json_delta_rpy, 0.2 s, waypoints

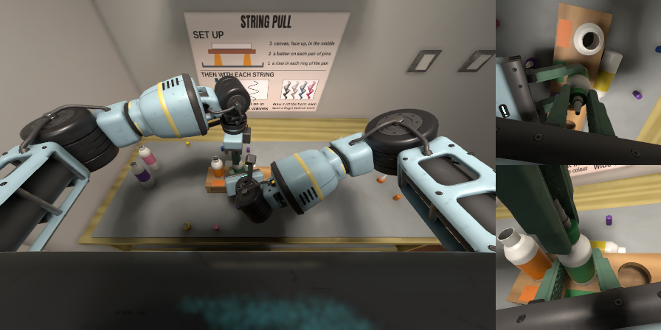R 486 35 951, 86 25 -45, 27 -96 -2, 37. L 489 38 1009, 1 1 -100, 100 -4 1, 23. Base. Head 0 50. Camera 127 0 1408, 64 0 -77, 0 -100 0

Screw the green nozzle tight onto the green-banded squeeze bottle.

{"right": {"position": {"x": -0.7, "y": 2.1, "z": -0.1}, "rotation": {"roll": 0.0, "pitch": 0.1, "yaw": 0.4}, "grip": 0.29}, "left": {"position": {"x": 1.0, "y": -2.0, "z": -1.0}, "rotation": {"roll": 0.0, "pitch": 0.0, "yaw": -27.0}, "grip": 0.17}, "base": {"forward": 0.3, "left": -0.1, "turn_left": 0.0}}
